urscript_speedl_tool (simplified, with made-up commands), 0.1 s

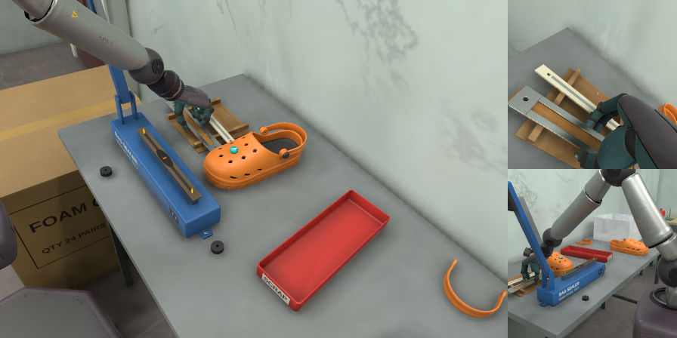R -103 639 815, 2 100 0, 81 -2 58, 31, tips 15 23 124, 24 68 125, 6 69 125, -9 41 57, -20 39 56. Camera 1468, 7 70 71, 100 -9 0

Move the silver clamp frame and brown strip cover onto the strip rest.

speedl(in_tool([0.018, -0.002, 0.004, 0.00, 0.00, 0.00]), a=5)
rq_move(213)
set_thumb([0.000, 0.000, 0.000])
set_index([0.000, 0.000, 0.000])
set_middle([0.000, 0.000, 0.000])
set_ring([0.000, 0.000, 0.000])
set_little([0.000, 0.000, 0.000])
